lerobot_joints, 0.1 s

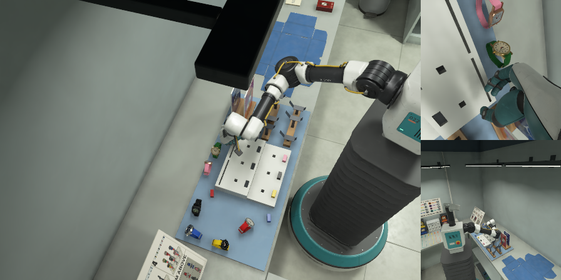R joints -8 63 102 48 -100 52, 282 -535 100, -58 20 -79, 49 -70 -53, 28, tips 15 25 124, 24 68 126, 6 68 125, -10 41 66, -21 39 60. Torso joints 450. Base. Camera 870 -93 1397, -34 -36 -87, -63 77 -7
{"j1.pos": -7.5, "j2.pos": 62.5, "j3.pos": 101.6, "j4.pos": 48.0, "j5.pos": -100.1, "j6.pos": 52.3, "grip.pos": 29, "thumb_x.pos": 14.5, "thumb_y.pos": 25.4, "thumb_z.pos": 124.2, "index_x.pos": 23.6, "index_y.pos": 68.1, "index_z.pos": 125.6, "middle_x.pos": 5.9, "middle_y.pos": 67.9, "middle_z.pos": 125.1, "ring_x.pos": -9.8, "ring_y.pos": 40.5, "ring_z.pos": 66.1, "little_x.pos": -21.1, "little_y.pos": 38.7, "little_z.pos": 59.8, "t1.pos": 450.3, "forward.pos": 0.0, "left.pos": 0.0, "turn_left.pos": 0.0}

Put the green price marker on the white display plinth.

{"j1.pos": -6.1, "j2.pos": 59.6, "j3.pos": 98.9, "j4.pos": 39.5, "j5.pos": -102.9, "j6.pos": 64.3, "grip.pos": 29, "thumb_x.pos": 14.7, "thumb_y.pos": 25.0, "thumb_z.pos": 124.3, "index_x.pos": 23.6, "index_y.pos": 69.0, "index_z.pos": 125.7, "middle_x.pos": 5.9, "middle_y.pos": 67.8, "middle_z.pos": 125.2, "ring_x.pos": -9.8, "ring_y.pos": 40.3, "ring_z.pos": 65.3, "little_x.pos": -21.3, "little_y.pos": 39.2, "little_z.pos": 59.3, "t1.pos": 450.3, "forward.pos": 0.0, "left.pos": 0.0, "turn_left.pos": 0.0}
